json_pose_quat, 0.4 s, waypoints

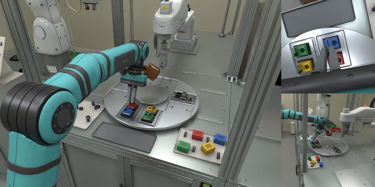R 738 -260 109, -35 14 -93, 38 92 0, 8. Base. Camera -47 -308 647, 84 0 -54, 0 -100 0
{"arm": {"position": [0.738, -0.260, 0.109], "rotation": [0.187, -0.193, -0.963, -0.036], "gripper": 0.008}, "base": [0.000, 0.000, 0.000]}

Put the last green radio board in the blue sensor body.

{"arm": {"position": [0.728, -0.256, 0.107], "rotation": [0.186, -0.192, -0.963, -0.038], "gripper": 0.000}}
